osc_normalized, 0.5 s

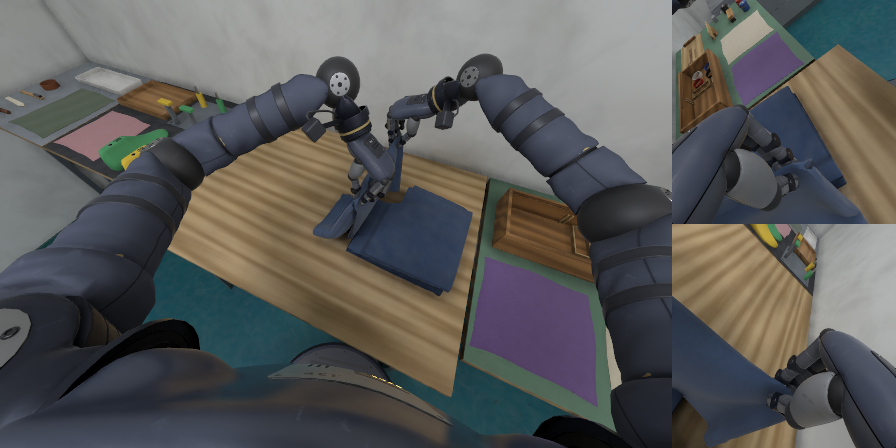R 666 -29 208, 15 5 -99, 29 95 10, 2, tips 18 35 124, 22 53 126, 2 51 127, -13 47 122, -28 49 109. L 453 25 208, -8 12 -99, 30 95 10, 2, tips 13 -31 124, 21 -47 125, 4 -48 126, -13 -48 122, -28 -49 110. Base. Head 12 56. Camera 120 15 599, 55 12 -83, 21 -98 0

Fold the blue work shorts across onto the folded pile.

[-0.079, -0.250, -0.113, 0.068, -0.020, -0.004, 1.00, 0.000, 0.000, 0.000, 0.000, 0.000, 0.000, 0.000, 0.000, 0.000, 0.000, 0.000, 0.000, 0.000, 0.000, 0.000, -0.079, -0.253, -0.114, 0.065, -0.022, 0.010, 0.99, 0.000, 0.000, 0.000, 0.000, 0.000, 0.000, 0.000, 0.000, 0.000, 0.000, 0.000, 0.000, 0.000, 0.000, 0.000, 0.000, 0.000, 0.000, 0.000, 0.000]
